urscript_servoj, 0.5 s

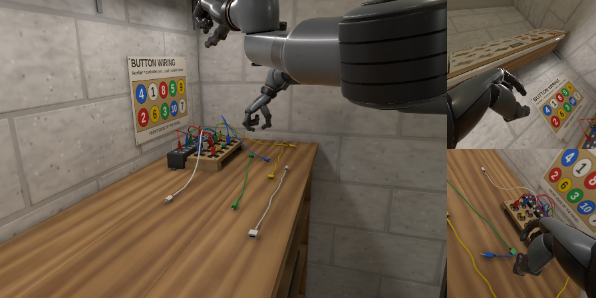R joints 19 66 -26 111 70 -62 3, 550 -281 970, -14 1 -99, 84 54 -12, 14, tips 17 26 108, 26 70 109, 6 44 74, -13 41 66. L joints 16 78 -20 137 -4 -25 82, 543 120 1289, 70 -42 -57, -49 30 -82, 12, tips 16 -27 124, 25 -66 125, 6 -44 75, -13 -40 67. Torso joints 743. Base. Camera 152 840 1226, 42 -87 -27, -90 -43 -2
servoj([0.3338, 1.1470, -0.4562, 1.9288, 1.2243, -1.0739, 0.0569]) # right
rq_move(217) # right
set_thumb([0.017, 0.026, 0.108]) # right
set_index([0.026, 0.070, 0.109]) # right
set_middle([0.006, 0.044, 0.074]) # right
set_ring([-0.013, 0.041, 0.066]) # right
servoj([0.2746, 1.3667, -0.3433, 2.3996, -0.0737, -0.4284, 1.4322]) # left
rq_move(223) # left
set_thumb([0.016, -0.027, 0.124]) # left
set_index([0.025, -0.066, 0.125]) # left
set_middle([0.006, -0.044, 0.075]) # left
set_ring([-0.013, -0.040, 0.067]) # left
set_torso([0.743])
set_base([0.000, 0.000, 0.0000])

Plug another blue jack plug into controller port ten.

servoj([0.4858, 0.9507, -0.4795, 1.4411, 1.7014, -1.3125, -0.5226]) # right
rq_move(232) # right
set_thumb([0.017, 0.027, 0.107]) # right
set_index([0.026, 0.063, 0.108]) # right
set_middle([0.006, 0.044, 0.075]) # right
set_ring([-0.013, 0.041, 0.067]) # right
servoj([0.2692, 1.3680, -0.3381, 2.4017, -0.0742, -0.4270, 1.4332]) # left
set_index([0.026, -0.066, 0.125]) # left
set_middle([0.006, -0.044, 0.076]) # left
set_ring([-0.013, -0.041, 0.067]) # left
set_base([0.000, 0.000, -0.0002])
